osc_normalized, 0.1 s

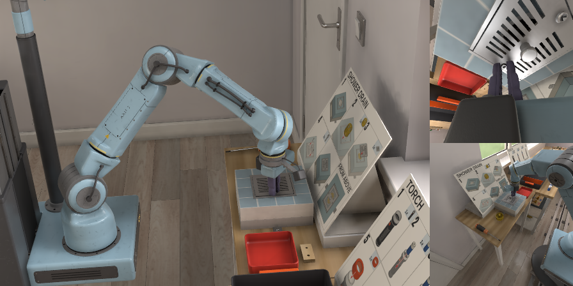R 572 -94 87, 0 0 -100, 62 79 0, 9. Base. Camera 404 -1583 1078, 1 87 -49, 100 -5 -5

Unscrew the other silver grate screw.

[0.000, 0.002, 0.000, 0.002, -0.001, 0.038, 1.00, 0.000, 0.000, 0.000]
